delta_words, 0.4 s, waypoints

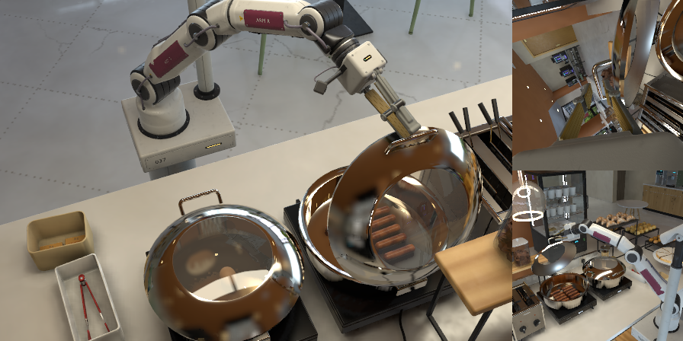R 275 837 824, 59 44 -68, -16 89 43, 27. Camera 1390, -2 76 65, 100 2 0

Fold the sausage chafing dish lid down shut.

R right 15 down 11 near 18 tipaway 0
